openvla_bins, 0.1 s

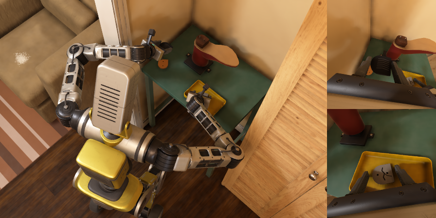R 196 -70 1853, 26 -26 93, 93 33 -17, 73. L 4 -296 1717, 54 -28 80, 75 58 -30, 56. Base. Camera 2399, -1 -45 -89

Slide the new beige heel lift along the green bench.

125 121 119 128 128 128 169 128 128 128 128 128 128 107 128 128 128
